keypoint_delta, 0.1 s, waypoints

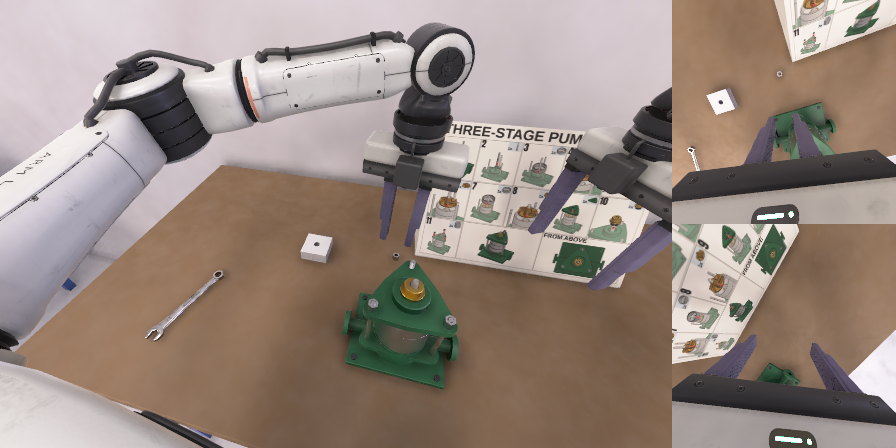R 349 301 267, 0 100 0, 22 0 -98, 100. L 105 322 325, 0 100 -1, 92 0 -39, 32. Base. Head 21 43. Camera 481, 0 68 74, 100 0 0

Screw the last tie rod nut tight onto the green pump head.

R500500499498501501501501501 L512549544512499522494500483 B500500500 E499500
